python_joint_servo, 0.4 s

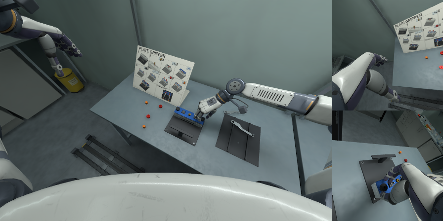R joints 77 59 -96 102 116 -58 -72, 450 -205 96, 0 -1 -100, -22 98 -1, 32, tips 15 23 125, 24 70 126, 7 70 125, -10 40 66, -22 39 59. L joints 63 59 -18 119 70 -113 37, 472 336 413, 0 0 -100, -100 0 0, 96, tips 15 12 123, 21 -106 124, 4 -106 125, -13 -107 122, -28 -104 102. Torso joints 777. Camera 122 0 628, 58 1 -82, 1 -100 0
right.servo_j([1.344, 1.028, -1.682, 1.785, 2.017, -1.018, -1.265])
right.gripper.move(0.032)
right.move_thumb(0.015, 0.023, 0.125)
right.move_index(0.024, 0.070, 0.126)
right.move_middle(0.007, 0.070, 0.125)
right.move_ring(-0.010, 0.040, 0.066)
right.move_little(-0.022, 0.039, 0.059)
left.servo_j([1.108, 1.036, -0.312, 2.073, 1.229, -1.966, 0.641])
left.gripper.move(0.096)
left.move_thumb(0.015, 0.012, 0.123)
left.move_index(0.021, -0.106, 0.124)
left.move_middle(0.004, -0.106, 0.125)
left.move_ring(-0.013, -0.107, 0.122)
left.move_little(-0.028, -0.104, 0.102)
torso.move(0.777)

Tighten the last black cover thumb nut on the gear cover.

right.servo_j([1.364, 0.777, -1.686, 1.554, 2.038, -1.513, -1.931])
right.gripper.move(0.031)
left.servo_j([1.111, 1.035, -0.313, 2.074, 1.230, -1.968, 0.643])
